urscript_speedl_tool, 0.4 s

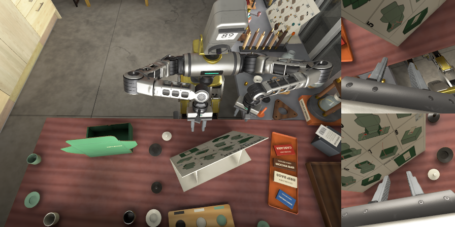R 113 801 334, 1 93 -38, -100 0 -2, 40. L 353 842 418, 0 100 -7, -83 4 56, 50. Base. Camera 1014, -2 89 46, 100 3 0

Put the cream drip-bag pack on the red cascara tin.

speedl(in_tool([0.000, 0.000, 0.000, 0.00, 0.00, 0.00]), a=5) # right
rq_move(162) # right
speedl(in_tool([0.000, 0.000, 0.000, 0.00, 0.00, 0.00]), a=5) # left
rq_move(140) # left
set_base([0.019, 0.000, -0.321])
